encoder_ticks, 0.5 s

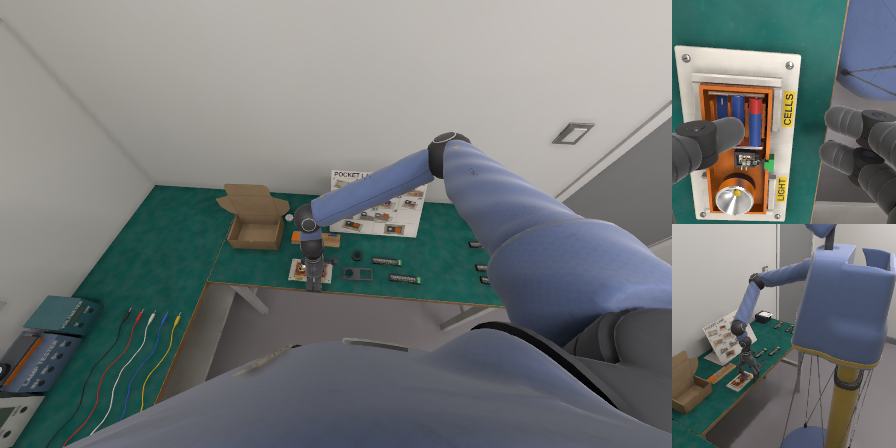R joints 72 15 -114 109 -67 -25 12, 486 41 37, -3 1 -100, -99 16 3, 60, tips 0 -42 168, 15 40 170, -15 40 170. Torso joints 890. Base. Head -5 55. Camera 128 -9 935, 57 -5 -82, -9 -100 0
2862,2223,749,3293,1281,1766,2182,60,0,-42,168,15,40,170,-15,40,170,890,0,0,2048,1992,2674

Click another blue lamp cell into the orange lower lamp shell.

2859,2228,750,3289,1282,1780,2178,62,0,-43,170,15,41,170,-15,41,170,890,0,0,2048,1991,2674
